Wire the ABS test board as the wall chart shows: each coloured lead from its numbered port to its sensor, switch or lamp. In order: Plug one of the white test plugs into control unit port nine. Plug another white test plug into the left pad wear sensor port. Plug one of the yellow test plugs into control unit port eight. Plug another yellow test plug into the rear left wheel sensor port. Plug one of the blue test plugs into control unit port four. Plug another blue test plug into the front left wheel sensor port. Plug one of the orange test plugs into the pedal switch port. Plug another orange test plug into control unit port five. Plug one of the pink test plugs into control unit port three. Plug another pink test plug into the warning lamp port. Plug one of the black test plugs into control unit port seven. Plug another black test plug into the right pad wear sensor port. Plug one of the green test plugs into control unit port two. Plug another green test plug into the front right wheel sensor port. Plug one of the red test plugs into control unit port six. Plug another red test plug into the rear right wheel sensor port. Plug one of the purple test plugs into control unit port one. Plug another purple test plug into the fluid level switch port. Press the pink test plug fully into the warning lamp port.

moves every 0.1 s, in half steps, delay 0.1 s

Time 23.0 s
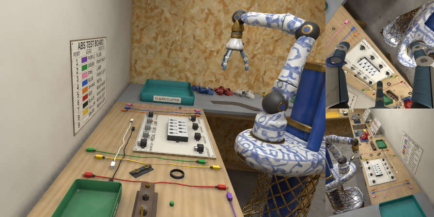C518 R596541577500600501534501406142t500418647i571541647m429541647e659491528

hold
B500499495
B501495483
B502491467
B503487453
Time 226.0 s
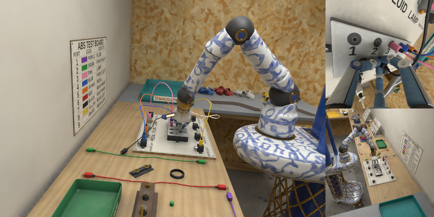C518 R531615529503581559520442579008t500494643i513505646m486507646e565496467

Rt500507496i485494492m515493492
Rt500500501i499500500m501500500
Rt500499500i501500500m499500500
Rt500498500i501501500m499501500
Rt500498499i501501499m499501499
Rt500497500i502501500m499501500
Rt500489502i505504500m496503500
Rt500487503i505505501m495504500
Ri503504501m497503501
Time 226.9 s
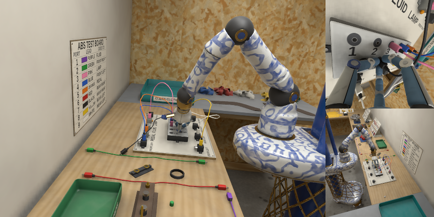C518 R531615529503581559520442579017t500488643i516507646m482509646e565496467

Rt500490504m500501501
R499500498t500489504
Rt500488505
R500490493496500501500t500487505
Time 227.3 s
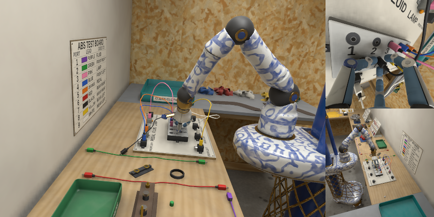C518 R531615530503581559520442579023t500484643i518510647m481511647e565496467

R499470484490500500500t500487506
R500450478476500500500t500489504
R503434479460500501500t500499501
R502420484445500501500t500505498
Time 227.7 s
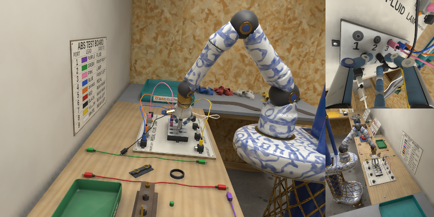C518 R530607525503588548520452586031t500471649i518510647m481511647e576485478

R500408490435500503500t500507498
R502396492440500504500t500505498
R506392491463500503500
R515404487481500501500
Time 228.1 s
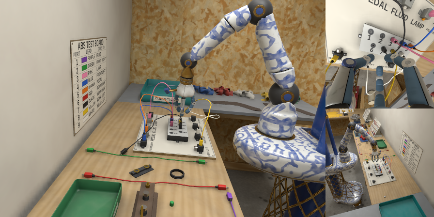C518 R531587522500599511521490597027t500478647i518510647m481511647e594475493

R527426486490500500500
R529448490494500499500
R523468491496500498500
R513484494
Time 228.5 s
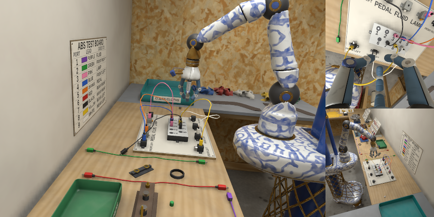C518 R536572520500600505520495598027t500479647i518510647m481511647e604471491

R505494497
hold
hold
hold
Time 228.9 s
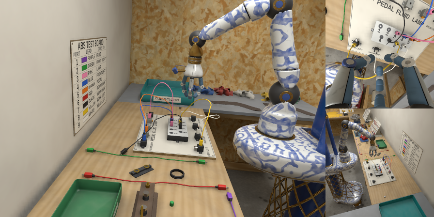C518 R537571519500600504520496598027t500479647i518510647m481511647e605471490

R480506489498508501500t500499500i501501500m499501500
R460512477498516504500
R441520463496520505500t500499500
R427524453495526506500
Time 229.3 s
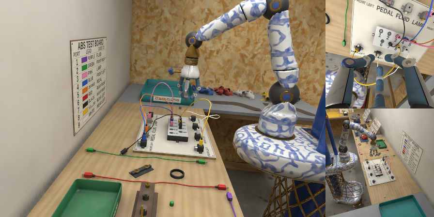C518 R530573514499600502530498595029t500478647i519511647m481511647e599473491

R412528441494534509500
R399534433492538510500
R391536429489540512500
R388536428487540516500
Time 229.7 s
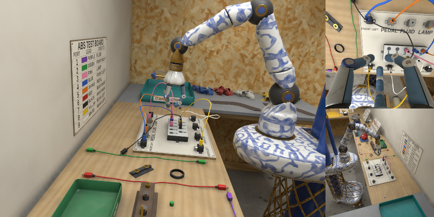C518 R508580500493600497555506583029t500477647i519511647m480512647e584479489

R389536426484540518500
R392538426481542522500
R391544429480540523500e443546491
R397552434480536521500e442552493
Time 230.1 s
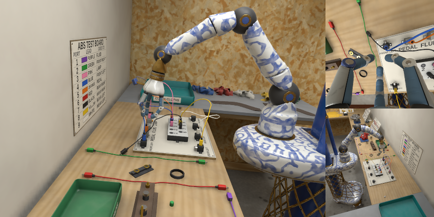C518 R484589484478597489575524561029t500477647i519511647m480512647e570489486

R420570450484526516500
R449582467491516511500
R472578483496508508500
R486566493
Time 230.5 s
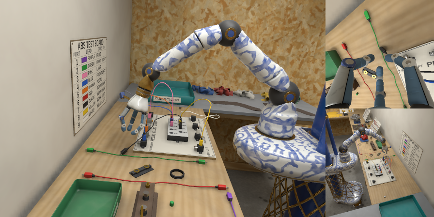C518 R471605476470594485581534548029t500477647i519511647m480512647e559501484

R493548497
R497530499
R500514500
R500504500
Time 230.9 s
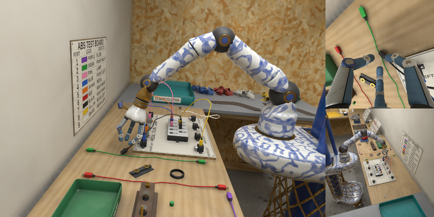C518 R470613475469594485581535548029t500477647i519511647m480512647e556505484

hold
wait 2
R500506500498500501500
R497514499
R496520498497498502500
